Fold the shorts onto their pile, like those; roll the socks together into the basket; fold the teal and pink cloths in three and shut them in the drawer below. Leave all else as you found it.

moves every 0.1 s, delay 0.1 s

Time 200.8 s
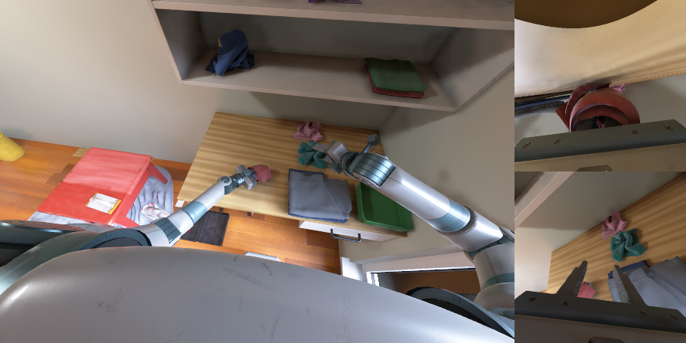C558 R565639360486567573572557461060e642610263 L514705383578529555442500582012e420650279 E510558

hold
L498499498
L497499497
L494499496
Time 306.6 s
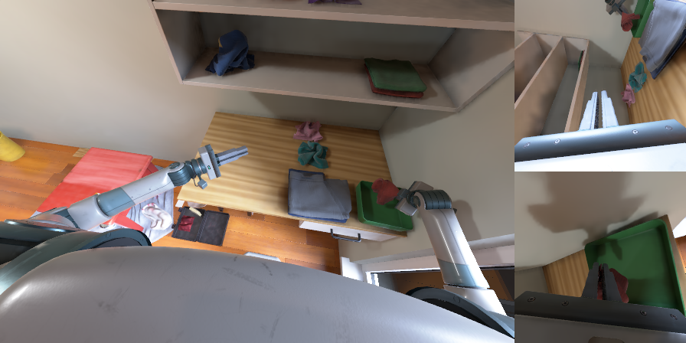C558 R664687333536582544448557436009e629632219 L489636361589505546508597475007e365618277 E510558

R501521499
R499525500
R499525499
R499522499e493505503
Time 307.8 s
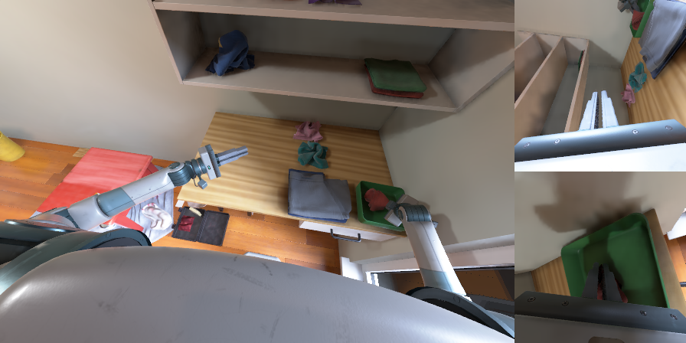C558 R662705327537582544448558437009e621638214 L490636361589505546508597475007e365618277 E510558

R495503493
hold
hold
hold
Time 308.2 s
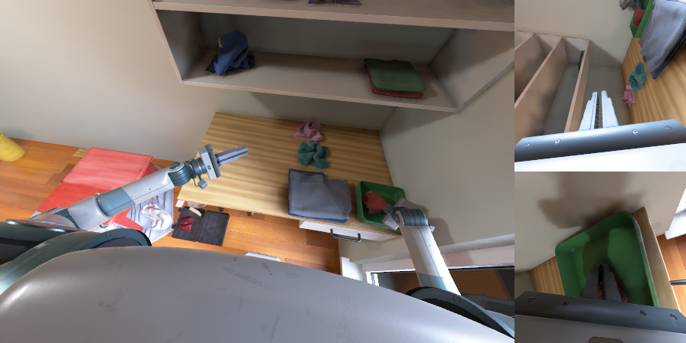C558 R660706325537582544448558437009e620638213 L490636361589505546508597475007e365618277 E510558

hold
hold
hold
hold
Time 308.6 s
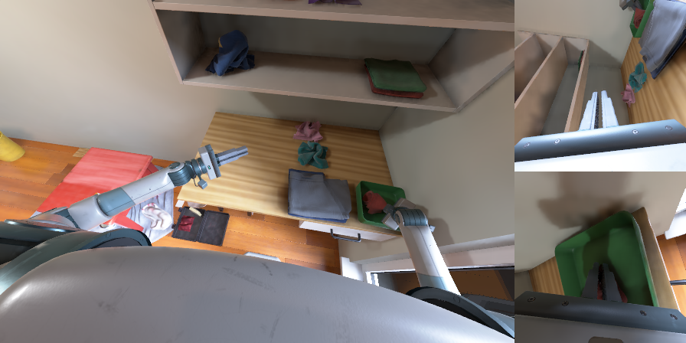C558 R660706325537582544448558437009e620638213 L490636361589505546508597475007e365618277 E510558

hold
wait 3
R500498500500501500515
R501498501500501500525
R503497503
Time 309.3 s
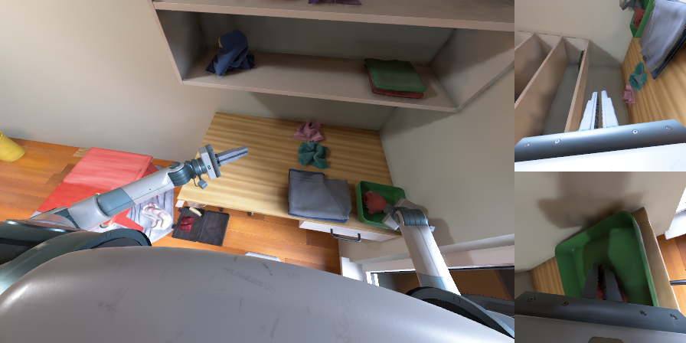C558 R660706325537582544447558437034e620638213 L490636361589505546508597475007e365618277 E510558

R504497504500500500509
R504496504
R503496504500500500509
R503496503
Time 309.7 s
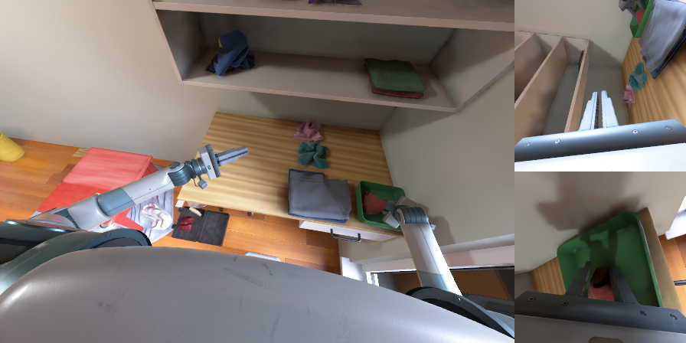C558 R661705327537582544447558438052e620638215 L490636361589505546508597475007e365618277 E510558

R502495501
R500493498e506496498
R499491495e506495494
R497488490
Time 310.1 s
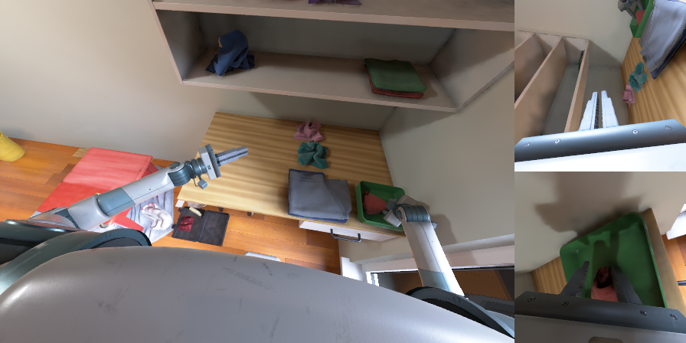C558 R662704328537582544447558438052e621638215 L490636361589505546508597475007e365618277 E510558

R496485487
R494481484
R494479483
R493478483
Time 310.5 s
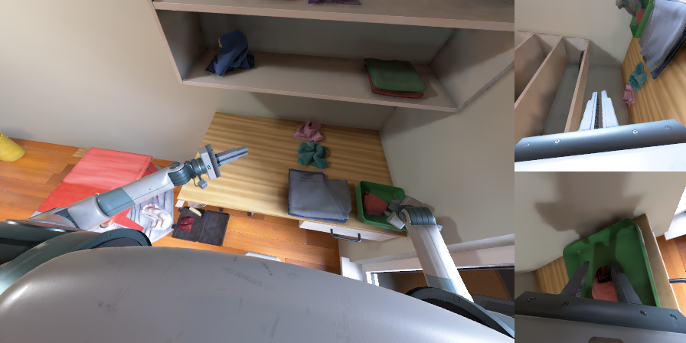C558 R661699324538582544447558438052e623636211 L489636361589505546508597475007e365618277 E510558

R493478485
R493479488
R492481492500499500500e507492490
R489482497499494499500e513488494
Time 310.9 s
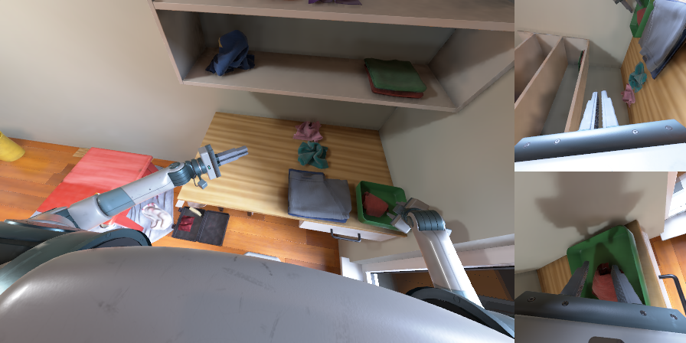C558 R658692319537582544447558438052e624634205 L490636361589505546508597475007e365618277 E510558

R484484500496488499500e518484497
R477485504495484498500e519485501
R471485507494482498500
R463486509495482498500
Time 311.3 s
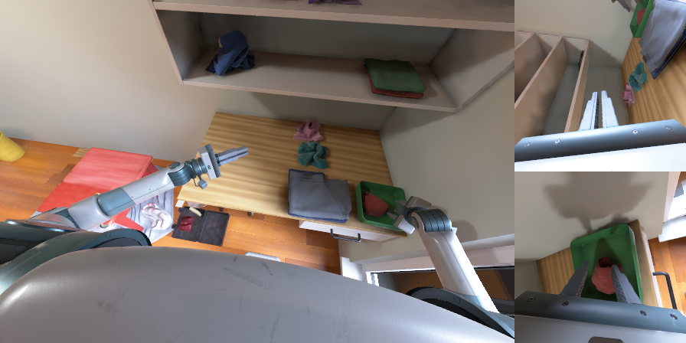C558 R654686318534583545455556430052e629629203 L490636361589505546508597475007e365618277 E510558

R460485510494482497500
R455487510494482498500
R455487510494482498500e510495519
R456488510495482498500e509495520
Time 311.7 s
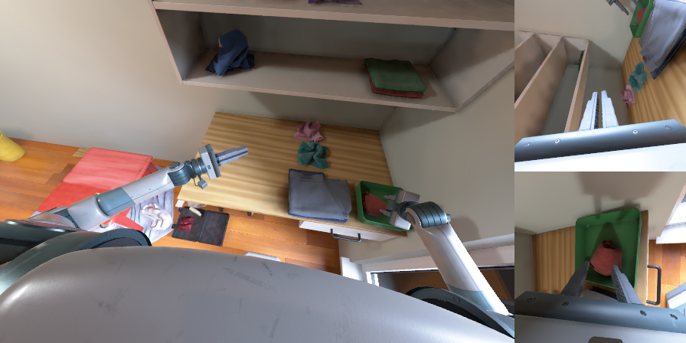C558 R640681322527585546474552419052e633626207 L490636361589505546508597475007e365618277 E510558

R459489509495482498500e508496521
R464491508495482498500e508496521
R470492506495483498500e509495520
R481495504496488499500
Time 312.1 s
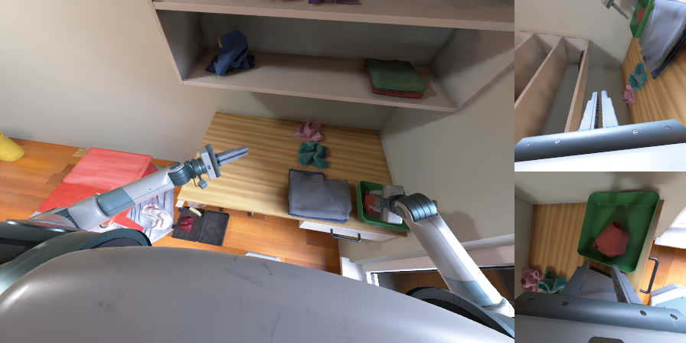C558 R626678325519587545494547412052e636625213 L490636361589505546508597475007e365618277 E510558

R490497501
hold
hold
hold
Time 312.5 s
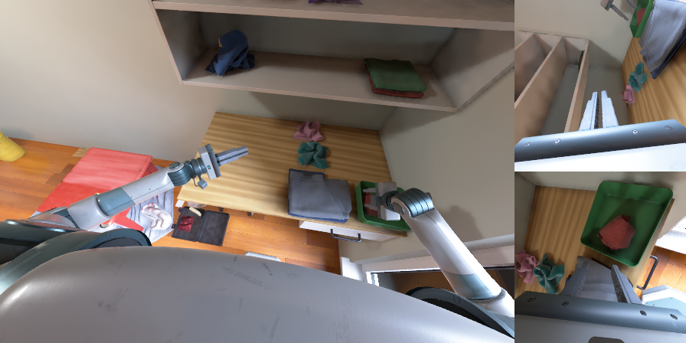C558 R621677326516589544504544410052e638624217 L490636361589505546508597475007e365618277 E510558

hold
hold
R500499500
hold
R500499500
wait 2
R501499502500493496493
R502499506501486493500
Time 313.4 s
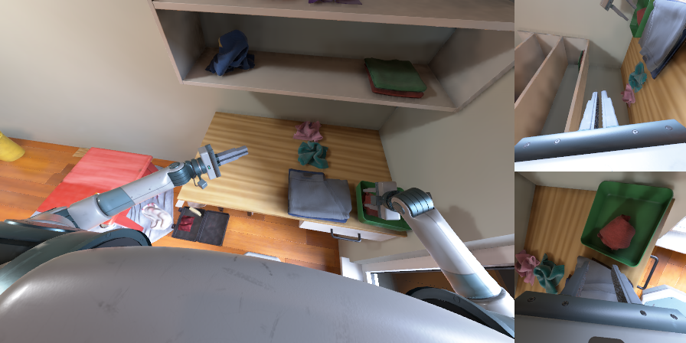C558 R621677327516588544504544410052e638624217 L490636361589505546508597475007e365618277 E510558

R503499509501481491500
R503499510501480491500
R504499512500480491500
R504499513500480491500
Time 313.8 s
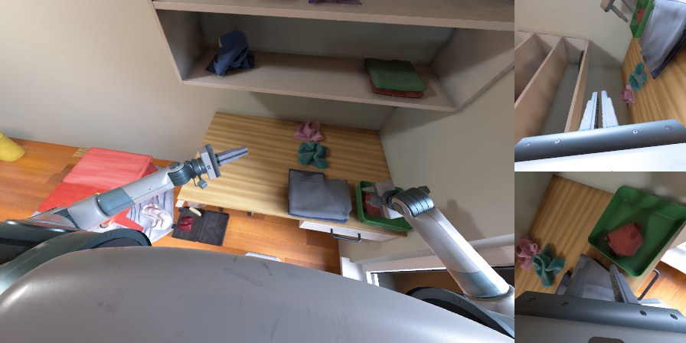C558 R622677330515586548527543414045e641620218 L490636361589505546508597475007e365618277 E510558

R504498515500480491500
R504499515501480491500
R505499515501480491500
R505499515501480491500
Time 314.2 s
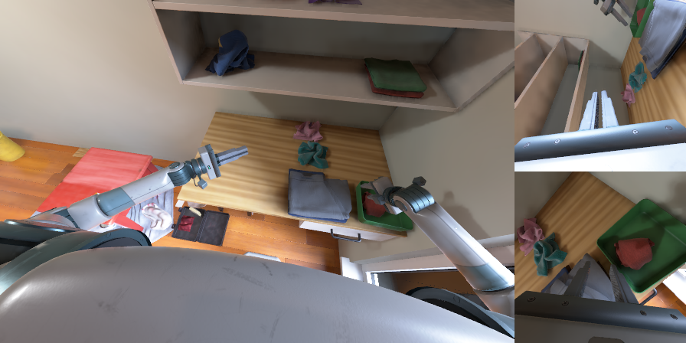C558 R623677336512585551552539424045e645616221 L490636361589505546508597475007e365618277 E510558

R505499516500480491500
R504498516500480491500
R505498517501480491500
R505499517501480491500
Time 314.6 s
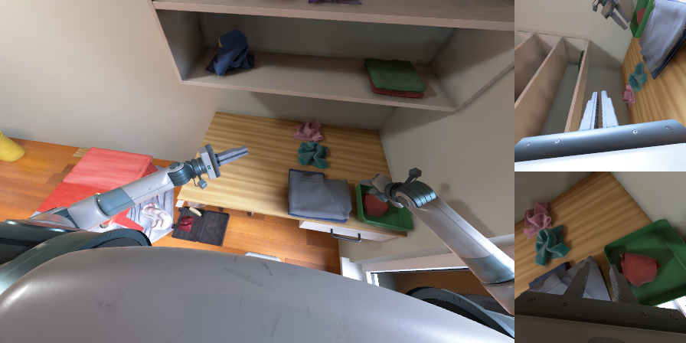C558 R625677341509584554573532439045e648611225 L490636361589505546508597475007e365618277 E510558

R505499516501480490500e508487515
R504499516501480490500
R504498515500480491500
R504499515500480491500
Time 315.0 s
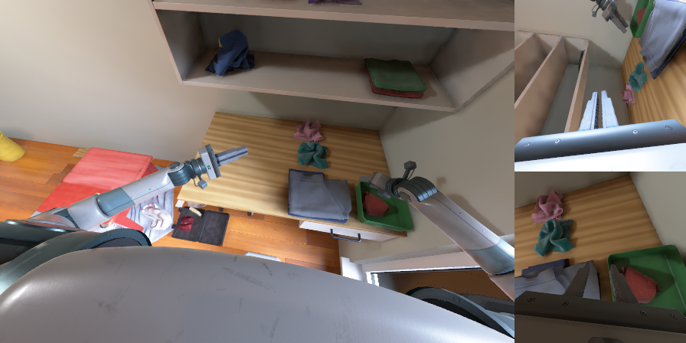C558 R627677347505582557588523459045e651607230 L489636361589505546508597475007e365618277 E510558

R504499514500480491500
R503499513501480491500
R503499512501480491500
R503498511501480491500
